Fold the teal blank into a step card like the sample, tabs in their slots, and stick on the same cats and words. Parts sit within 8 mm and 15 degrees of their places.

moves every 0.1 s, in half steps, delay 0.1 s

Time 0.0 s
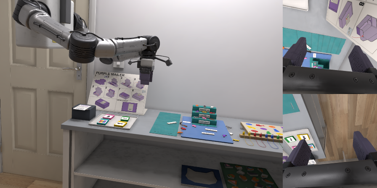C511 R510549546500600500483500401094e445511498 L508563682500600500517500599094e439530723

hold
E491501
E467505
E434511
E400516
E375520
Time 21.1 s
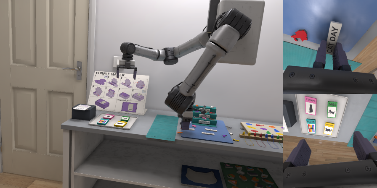C511 R481558644500600500598500517094e551521685 L573619594500600501497501400018e547561518

L532522467500522500500e499500485
L516526484499510498500
L508522493499504498500
L501512497
L498504501
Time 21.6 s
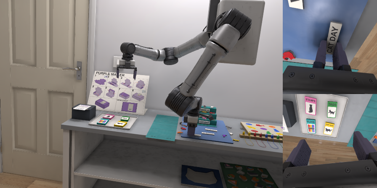C511 R481558644500600500598500517094e551521685 L579624588500600501482501402018e547562514

hold
hold
L498500501500500500505
hold
hold
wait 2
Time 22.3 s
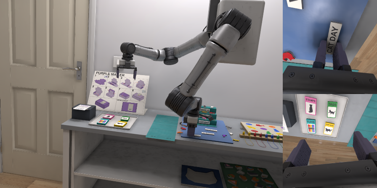C511 R481558644500600500598500517094e551521685 L579624588500600501482501402023e547562514

hold
L502492499
L502478499
L497460499499498498511
L489448497498498496500
L472454490500492479500e470484475
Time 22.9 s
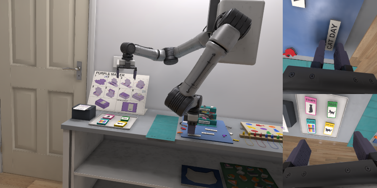C511 R481558644500600500598500517094e551521685 L578618588501600500483501401024e545561513

L449472482503482451500e465480444
L430488477508474432500e472480420
L425494479522470427500e488484411
L427494478536470432500
L427492474548470442500
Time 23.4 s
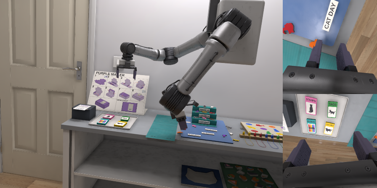C511 R480558643500600500598500517094e551521685 L565613584543590511502511401034e539557498

L426492465559470454500
L431490458568470465500
L439490447574470480500
L446492438576470493500
L450494434576470509500
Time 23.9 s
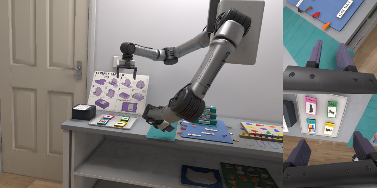C511 R480558644500600500598500517094e551521685 L544610572559542569540559430034e554558472

L451494431572470524500
L457508437566472537500
L465536448558472548500
L481562478547472556500
L496576509534474559500
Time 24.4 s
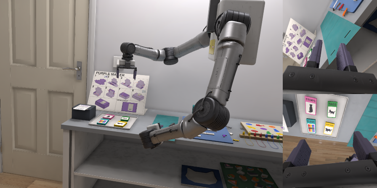C511 R480558643500600500598500517094e551521685 L533612556534508594530594482034e569562470

L507568537520482546500
L512546560508492523500
L511522553
L505508527
hold
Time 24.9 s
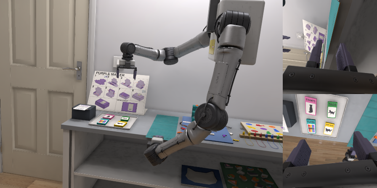C511 R481558644500600500598500517094e551521685 L533626565519499598500600501034e574569488

L502500499
L501500502500500500500
L502498508
L503496514
L506496524
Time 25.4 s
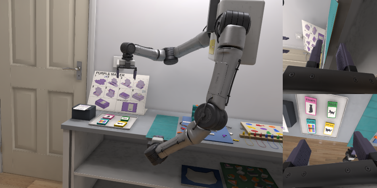C511 R481558644500600500598500517094e551521685 L534627565519500598500600500034e574570489

L508498532
L508500535
L505500529
L503500519498500501466
hold
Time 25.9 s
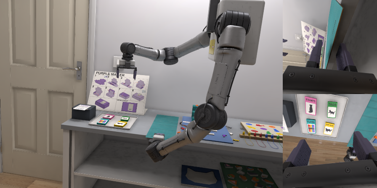C511 R481558644500600500598500517094e551521685 L535626573519499598500600501034e575570493

L500500500
hold
hold
hold
L500500500
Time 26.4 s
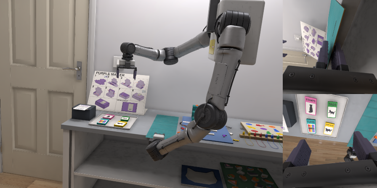C511 R481558644500600500598500517094e551521685 L535626574519500598500600500003e575571493

hold
hold
hold
R500496500 L500496500e495496496
R500486500e500486500 L500486500e495486496
R500472500e500470500 L499472498e497472499
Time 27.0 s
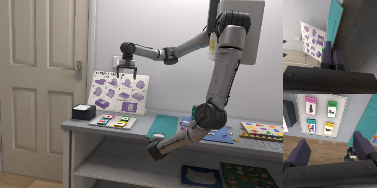C511 R481557643500600500598500517094e551520685 L535625574519500598500600500001e575569492

R500458500e500458500 L500460500e500460500
R500448500e498454501 L501448502e503456494
R500446500e498454501 L501446502e504456491
R500454500e498456501 L500452500e503458496
R500458500e500458500 L500458500e500458500
